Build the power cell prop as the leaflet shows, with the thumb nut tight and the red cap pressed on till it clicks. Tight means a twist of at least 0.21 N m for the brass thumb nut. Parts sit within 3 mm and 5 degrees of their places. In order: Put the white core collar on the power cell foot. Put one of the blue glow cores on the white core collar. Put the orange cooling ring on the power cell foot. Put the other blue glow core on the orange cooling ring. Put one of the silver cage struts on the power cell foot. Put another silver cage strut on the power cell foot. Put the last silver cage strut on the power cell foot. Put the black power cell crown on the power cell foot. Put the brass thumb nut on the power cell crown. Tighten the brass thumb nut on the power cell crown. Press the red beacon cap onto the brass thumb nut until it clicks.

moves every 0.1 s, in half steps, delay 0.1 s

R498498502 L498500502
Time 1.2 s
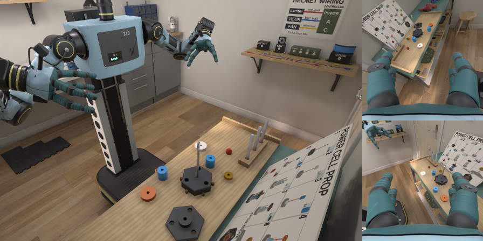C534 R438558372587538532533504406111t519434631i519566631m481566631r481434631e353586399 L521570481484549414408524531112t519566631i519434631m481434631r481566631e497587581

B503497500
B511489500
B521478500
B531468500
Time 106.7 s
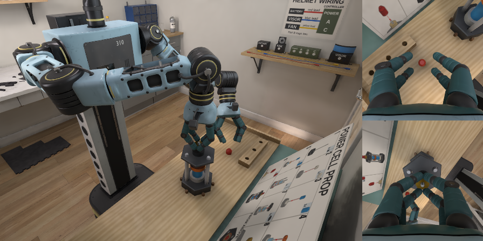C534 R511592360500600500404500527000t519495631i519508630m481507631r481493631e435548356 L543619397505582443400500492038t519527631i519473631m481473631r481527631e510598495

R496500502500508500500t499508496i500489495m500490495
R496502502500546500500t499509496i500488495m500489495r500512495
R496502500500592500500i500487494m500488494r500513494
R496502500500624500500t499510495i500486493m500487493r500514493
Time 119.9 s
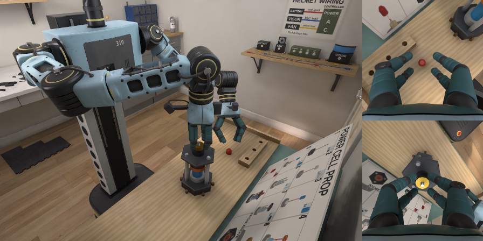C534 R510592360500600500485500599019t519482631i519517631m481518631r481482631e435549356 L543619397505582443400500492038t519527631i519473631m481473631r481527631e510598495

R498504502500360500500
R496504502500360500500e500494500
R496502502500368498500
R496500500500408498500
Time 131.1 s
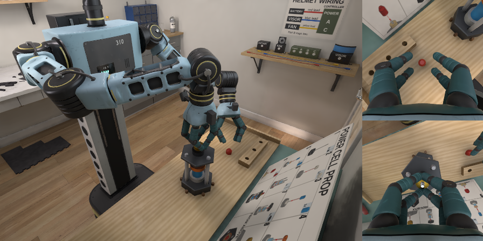C534 R511592360500600500590500544000t519493630i519504631m481506630r481495630e435551357 L543619397505582443400500492038t519527631i519473631m481473631r481527631e510597495

R496504500500640500500
R496504500500642500500
R496504502500642500500
R496504502500640500500e502506502
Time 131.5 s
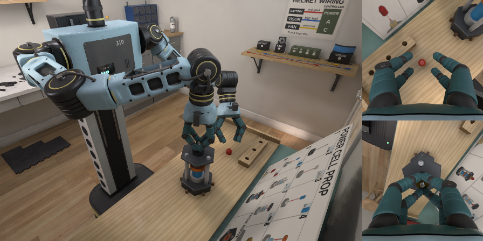C534 R511592360500600500593500462000t519493630i519504631m481506630r481496630e435552357 L543619397505582443400500492038t519527631i519473631m481473631r481527631e510598495

R496504502500640500500
R496504500500640500500
R496504500500640500500
R496504500500640500500
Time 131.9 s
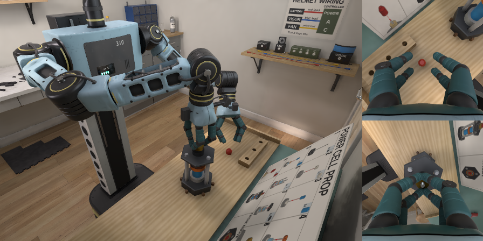C534 R511592360500600500534500406000t519493630i519504631m481506630r481496630e436553357 L543619397505582443400500492038t519527631i519473631m481473631r481527631e510598495

R496504502500640500500e504510504
R496504502500640500500
R496504502500640500500
R496502502500632500500i500485492
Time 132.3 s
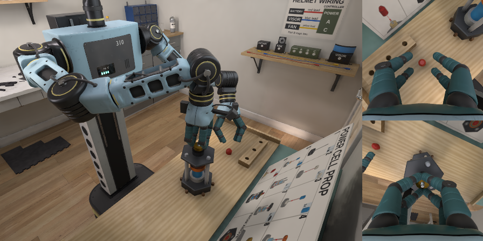C534 R511593360500600500453500412000t519493630i519504631m481506630r481496630e436555358 L543619397505582443400500492038t519527631i519473631m481473631r481527631e510598495

R496500502500594500500t500505497i500491495m500491495r500509495e504502502
R496496502500550500500t500496500i500504499m500502499r500496499
Rt500490500i500512500m500510500r500488500
Rt500490501i500513501m500510501r500488501
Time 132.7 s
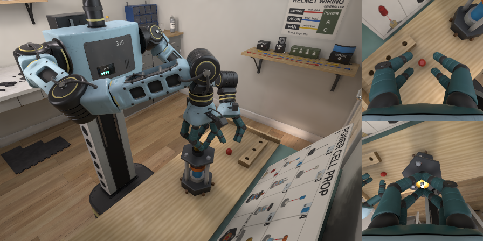C534 R511592360500600500416500446000t519491630i519506630m481508630r481494630e436556358 L543619397505582443400500492038t519527631i519473631m481473631r481527631e510598495

R498496500
hold
R498498500m500502500
R496500502500492500500
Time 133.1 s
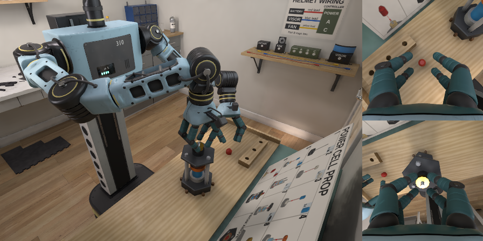C534 R511592360500600500415500447018t519483631i519517631m481516631r481483631e436555358 L543619397505582443400500492038t519527631i519473631m481473631r481527631e510598495

R496500502500454500500m500501500
R496498500500410500500
R498498500500376500500
R498498500500364500500
